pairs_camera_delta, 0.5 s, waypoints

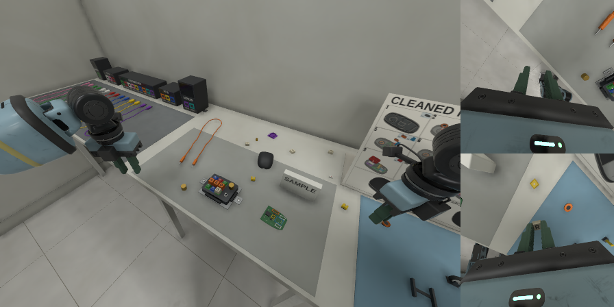R 354 149 387, -1 73 68, 96 -17 20, 15. L -304 48 499, 0 74 68, 100 -1 1, 30. Base. Head 0 43. Camera 456, 0 -73 -68

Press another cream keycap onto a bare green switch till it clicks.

R: position x=-190 y=-43 z=+45 rotation rx=-0.8 ry=+14.6 rz=+13.9 grip=-2 | L: position x=+1 y=+0 z=+0 rotation rx=+0.0 ry=+0.2 rz=+0.2 | base forward=+0 left=+0 turn_left=+0.0 | head pan=+0.0 tilt=-0.1
